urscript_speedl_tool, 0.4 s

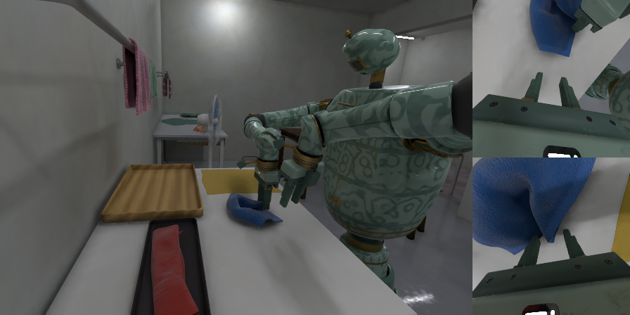R 113 363 782, 0 100 0, -23 0 97, 47. L 161 278 620, -15 96 23, 82 -1 58, 34. Base. Camera 386, 1 26 97, 100 -6 0

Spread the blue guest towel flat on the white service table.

speedl(in_tool([-0.003, 0.000, 0.006, 0.00, 0.00, 0.00]), a=5) # right
rq_move(154) # right
speedl(in_tool([0.000, 0.000, 0.000, 0.00, 0.00, 0.00]), a=5) # left
rq_move(176) # left
set_base([0.000, 0.000, 0.000])
